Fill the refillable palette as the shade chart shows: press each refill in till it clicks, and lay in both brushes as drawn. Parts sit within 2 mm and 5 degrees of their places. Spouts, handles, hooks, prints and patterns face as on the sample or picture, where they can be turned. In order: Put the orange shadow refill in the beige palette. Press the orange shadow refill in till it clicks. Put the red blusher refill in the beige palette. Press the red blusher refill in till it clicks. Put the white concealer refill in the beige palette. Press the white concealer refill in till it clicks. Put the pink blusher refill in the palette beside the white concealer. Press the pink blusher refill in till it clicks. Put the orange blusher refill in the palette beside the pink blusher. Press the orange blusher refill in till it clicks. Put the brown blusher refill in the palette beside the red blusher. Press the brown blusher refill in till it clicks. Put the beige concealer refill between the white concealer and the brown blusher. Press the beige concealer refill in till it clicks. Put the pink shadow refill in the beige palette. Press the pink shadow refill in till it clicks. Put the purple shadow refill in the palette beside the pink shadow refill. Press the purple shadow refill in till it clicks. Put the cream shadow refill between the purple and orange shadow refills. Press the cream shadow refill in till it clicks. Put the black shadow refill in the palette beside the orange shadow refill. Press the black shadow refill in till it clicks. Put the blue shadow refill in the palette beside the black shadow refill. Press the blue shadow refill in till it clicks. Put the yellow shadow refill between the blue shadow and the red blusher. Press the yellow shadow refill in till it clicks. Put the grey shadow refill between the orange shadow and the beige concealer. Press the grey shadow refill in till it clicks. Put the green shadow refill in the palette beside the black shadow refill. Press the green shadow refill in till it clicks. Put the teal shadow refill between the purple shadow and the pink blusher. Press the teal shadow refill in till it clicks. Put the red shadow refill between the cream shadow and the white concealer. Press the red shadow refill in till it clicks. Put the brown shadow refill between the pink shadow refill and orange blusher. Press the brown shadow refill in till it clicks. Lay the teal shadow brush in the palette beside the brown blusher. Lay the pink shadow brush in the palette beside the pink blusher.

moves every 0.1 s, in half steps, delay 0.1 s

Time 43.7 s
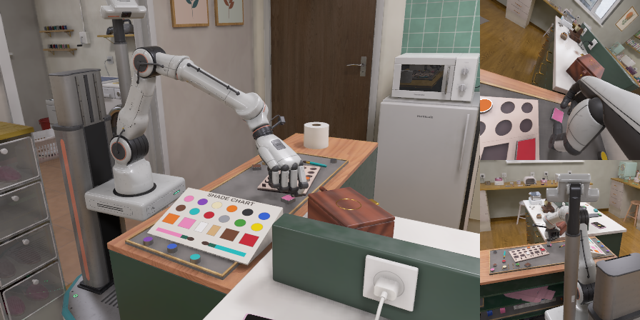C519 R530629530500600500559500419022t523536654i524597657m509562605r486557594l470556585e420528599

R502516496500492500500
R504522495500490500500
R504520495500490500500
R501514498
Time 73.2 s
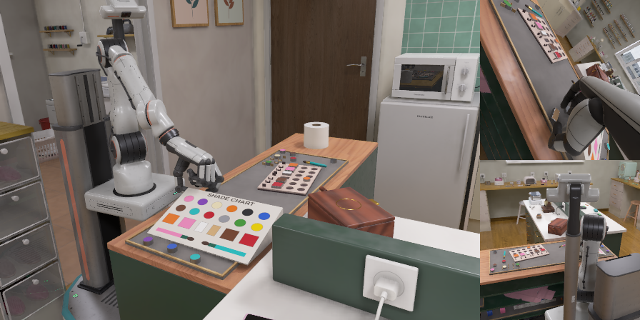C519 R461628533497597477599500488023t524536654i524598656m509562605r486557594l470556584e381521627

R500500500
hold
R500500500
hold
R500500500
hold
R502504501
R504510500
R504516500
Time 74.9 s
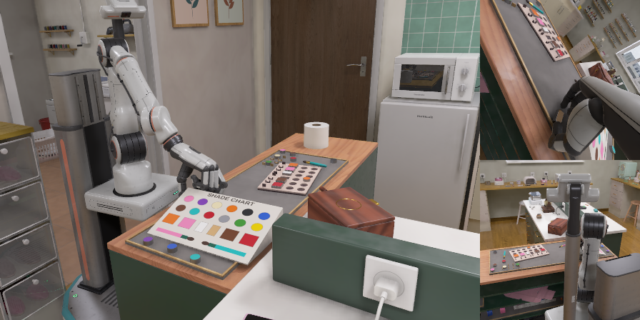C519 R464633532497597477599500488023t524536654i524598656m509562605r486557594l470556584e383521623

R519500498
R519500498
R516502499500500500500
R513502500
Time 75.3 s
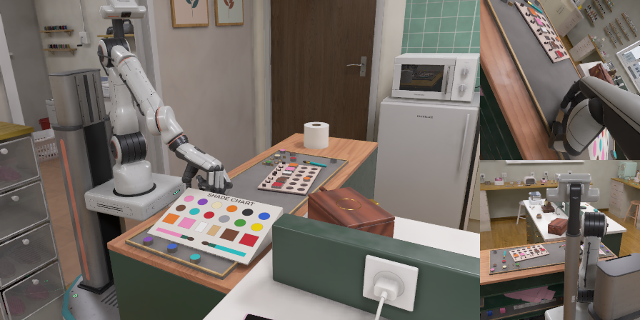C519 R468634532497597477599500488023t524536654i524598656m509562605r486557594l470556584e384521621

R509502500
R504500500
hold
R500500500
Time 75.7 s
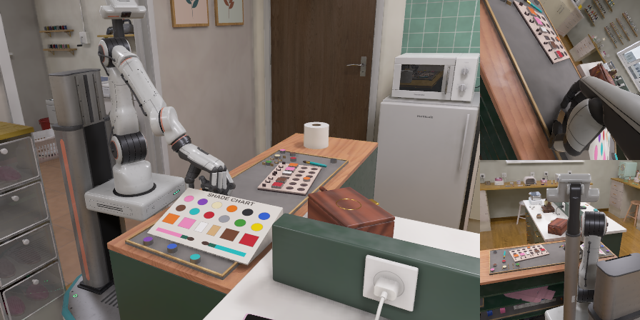C519 R469634532497597477599501488023t524536654i524597656m509562605r486557594l470556584e385520619

hold
hold
R498502499500504500500
R498502499500508500500t500504500i500498500
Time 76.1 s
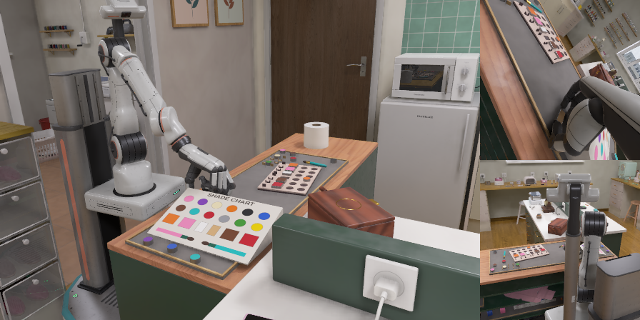C519 R469634532497597477599500487023t524536654i524597656m509562605r486557594l470556584e385520619

R498504499500506500500t500507501i500496501
R498504499500506500500
Rt500503500i500496501
Ri500495500
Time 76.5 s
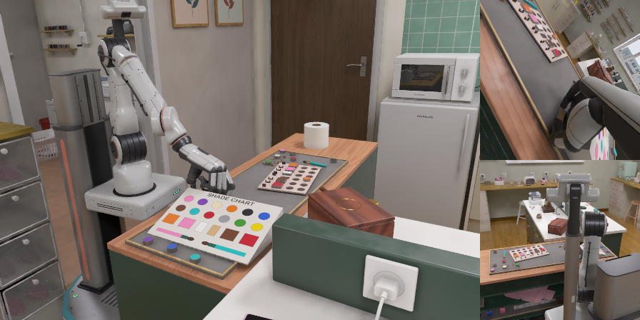C519 R470634532496597477599500483015t524542655i524595656m509562605r486557594l470556584e385520620

Rt500496500i500499500
Rt500499499i500497499m500500499r500500499l501500499
Rt501503498i501495498m500499495r500500496l501500496
Rt501507497i501492497
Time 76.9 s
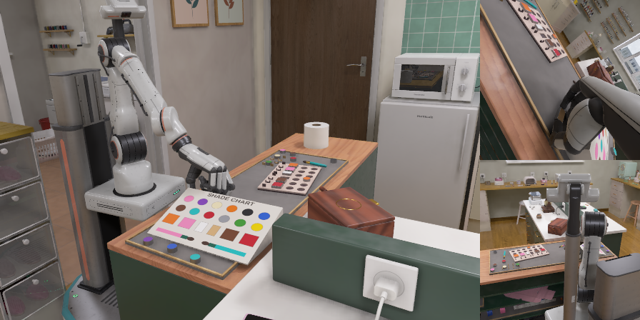C519 R469634532496597477598500483016t524540654i524594656m509562604r486557593l470556584e384520620

R497498501i501493498m500500495r500500496l501501496
R499490502m500500495r500500496l501501496
R510480507t500504499i500495499r500500496
R525474516500502500500t500502500i500498500m500500496r500501496l500501497
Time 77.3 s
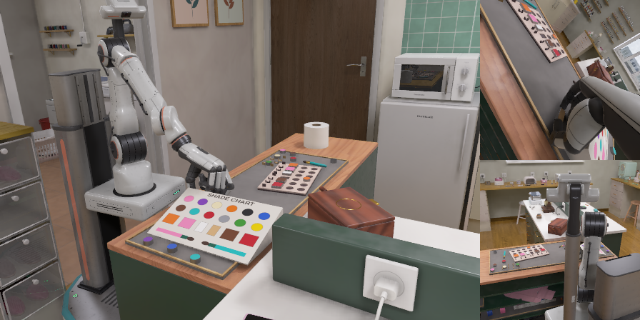C519 R470632532496597477598500483013t524542654i525591655m509562597r486557587l470557578e384521621

R548472529499506502500t500501500m500500496r500501496l500501497
R567472541500506500500m500501496l500501497
R579480548500508500500t500503499i500497499m500501497r500501497
R584488553500508500500t500504499m500501497l500501498
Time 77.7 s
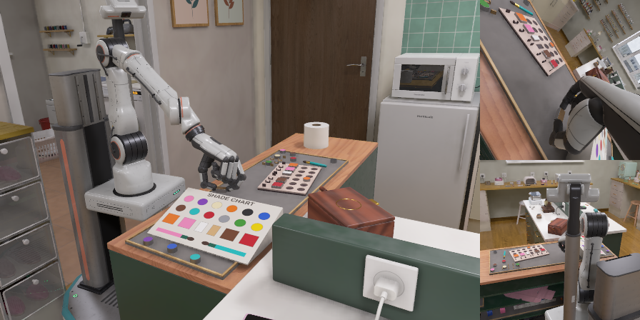C519 R481628539494597477598501479015t524541654i524592656m509562592r486557583l470558575e383521620

R587494554501508498500t501505498i501496498m500501498r499502498
R585498554501510498500i501495498m500501498r499502498
R584500553501510498500t501506498i501494497l500501499
R585500554499508497500i501494498r500502498
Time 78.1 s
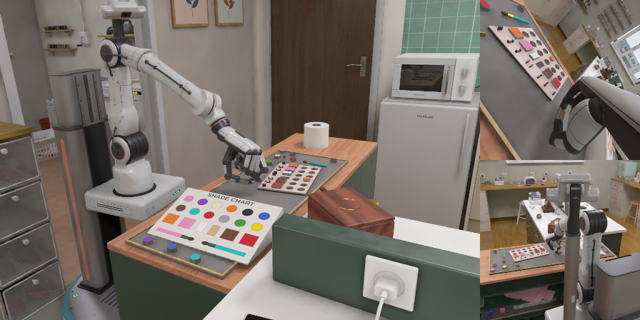C519 R502627552491597477596502471014t525542654i525591656m509564590r486560581l469559573e390520614

R584500553500508496500t500507499i501493498
R584500555502508496500
R583500554501508498500t500507498
R582500552501508498500
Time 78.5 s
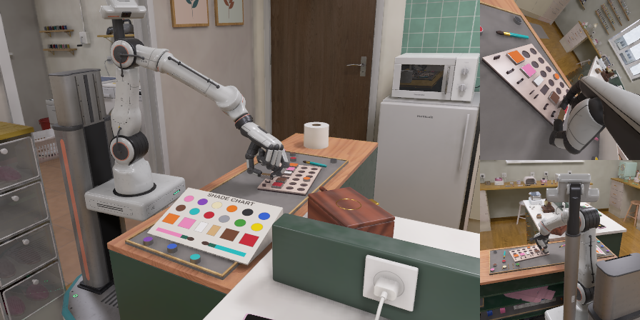C519 R518627562490597478594502466014t524542654i525591656m509564589r486561580l469560572e399521612

R570504544501508498500
R554508535501506498500
R531508519
R510506507
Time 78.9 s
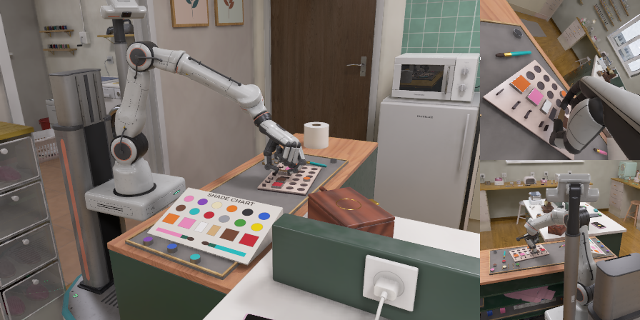C519 R533629571489597478592502461014t524542654i525591656m509564589r486561579l469560572e412524611

Rt501505498i501494498
R497498501t501503499i501496499
R498498499t500502499i500497499m500500501r500500501l501499501
R498498499m500500502
Rr500499502l501499502
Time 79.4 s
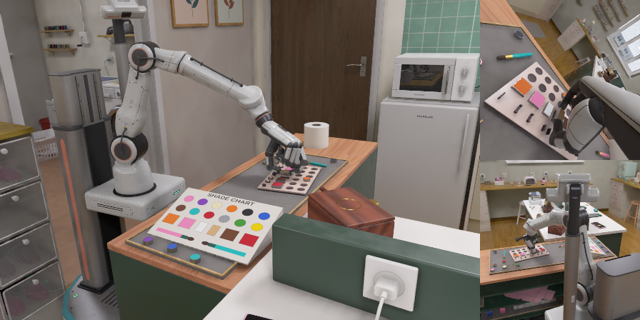C519 R534629572490597478592501461015t524541654i525591656m509564589r486561580l469560572e414524611

Rm500499502
hold
R496496498
hold
hold
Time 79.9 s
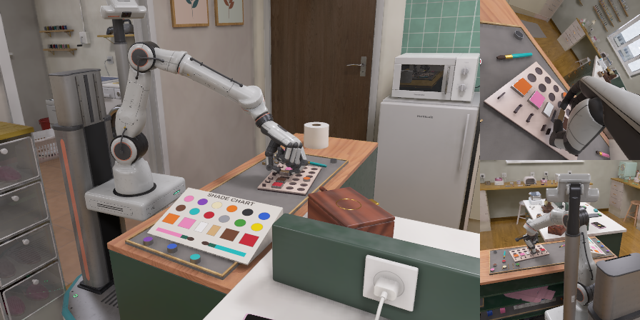C519 R533629572490597478592501461015t524541654i524591656m509563592r486560582l469559574e414524611

hold
R498500499
R498504499
R498506499
R498506499i500498499
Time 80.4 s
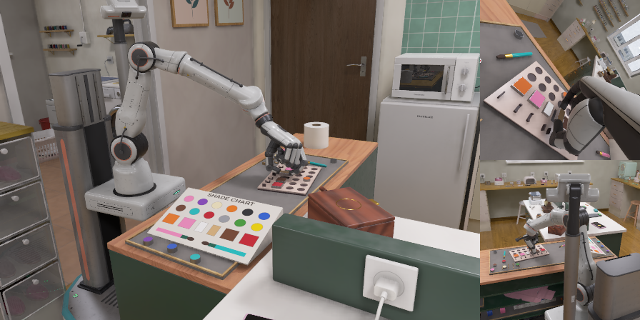C519 R533630571490597479592501461015t524541654i524591656m509563592r486560582l469559574e414524611

R497506501t500501500i500499500
Rt500499500i500501500
R498500499t500498500i500501500
R498500499t500497500i500502500
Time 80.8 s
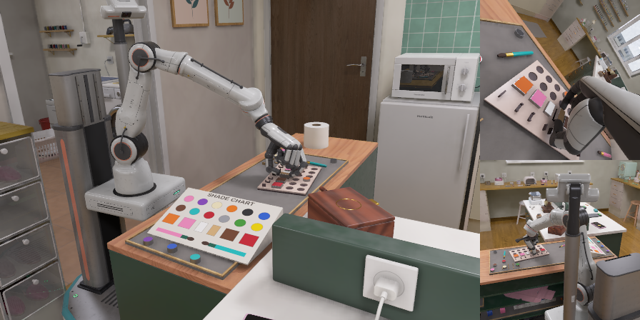C519 R533631572490597479592501461016t524541654i524593657m509563592r486560582l469559574e414525611

Rt500497500i500502500
hold
R497490501t500498500
R497482501501502498500t501504501i500497500m499499513r500497512l501497510
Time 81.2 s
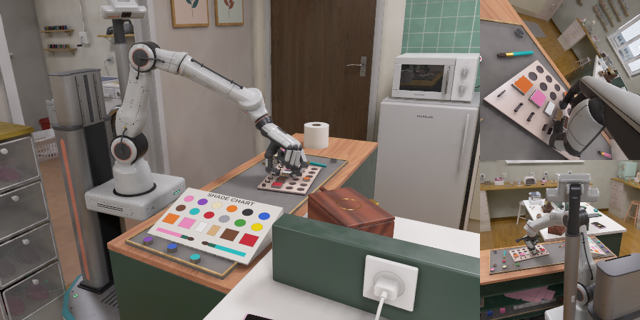C519 R533631571490597479592501461019t523538654i524595657m509563592r486560582l469559574e414525611

R498480499504502497500t501507501i500495500
R497484496509500495500t501506500
R497490496512500494500i500495500m500501503
R497496496512500494500t500501500i501495500l500500501
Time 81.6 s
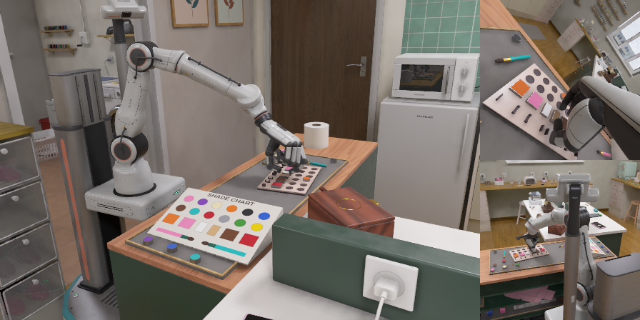C519 R533628572492598483592501461011t524544655i524591657m508561604r486557594l470556584e412524611

R497500496513500495500i501494500
R497500496513500495500t500502500i501494499
R497500496512500494500t500503500i501494500
R497502496512500494500t500504500i500495500
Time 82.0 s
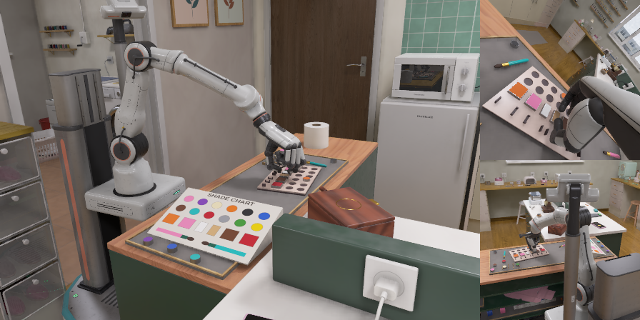C519 R534628572495600492592501461006t524545655i526584657m509562605r486557594l470555585e411524609

R495504496512500494500t500504500i500495500
R496506498512500494500t500504500i500494500
R498508499t500504500i501494500
R498512499t500504500i501494500
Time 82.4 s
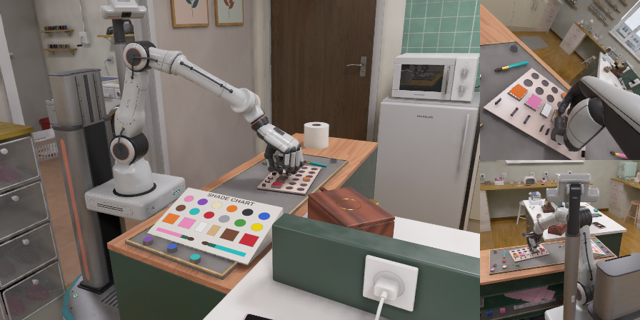C519 R533629571499600500592501461000t524550655i526578657m509562605r486557594l470555585e411524608

R497514501t500504500
R497518501t500504500
R496524500t500504500
R495530502t500504500
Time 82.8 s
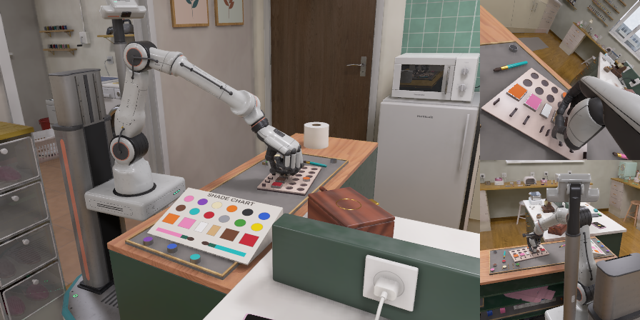C519 R534631571500600500592500461000t524554654i527573656m509562605r486557594l470555585e411524608

R495530502
hold
hold
R495522502
R495512502t500498501i498508502
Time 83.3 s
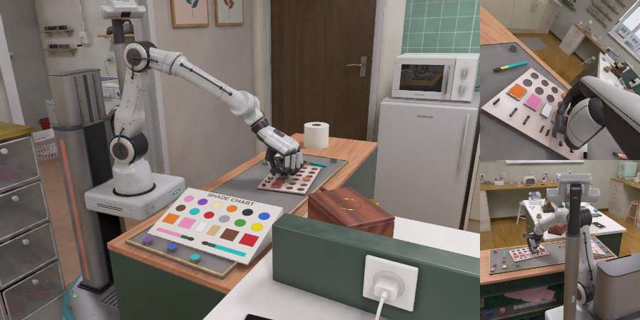C519 R534631571501600500592499461000t524555654i527573655m509562605r486557594l470555585e411524608

R495500502t500491501i497515501
R496486503t500483501i497521501
R499480511500496500500t500481501i497522500
R501482522500488500500t500492500i499509500
